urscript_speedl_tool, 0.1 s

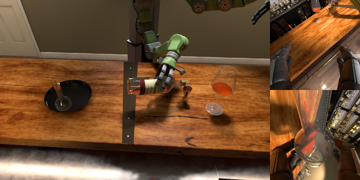R 100 622 692, -44 42 -80, 22 -81 -54, 57, tips 19 -39 146, 18 34 146, -18 40 146, -18 -42 147. L 750 506 1111, -39 60 -70, -72 28 64, 126, tips 18 74 147, 18 -74 147, -18 -74 147, -18 74 147. Camera 1851, -1 68 73, 100 1 0

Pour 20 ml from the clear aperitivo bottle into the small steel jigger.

speedl(in_tool([0.000, 0.000, 0.000, 0.00, 0.00, 0.00]), a=5) # right
rq_move(170) # right
set_thumb([0.000, 0.000, 0.000]) # right
set_index([0.000, 0.000, 0.000]) # right
set_middle([0.000, 0.000, 0.000]) # right
set_ring([0.000, 0.000, 0.000]) # right
speedl(in_tool([0.000, 0.000, 0.000, 0.00, 0.00, 0.00]), a=5) # left
rq_move(0) # left
set_thumb([0.000, 0.000, 0.000]) # left
set_index([0.000, 0.000, 0.000]) # left
set_middle([0.000, 0.000, 0.000]) # left
set_ring([0.000, 0.000, 0.000]) # left
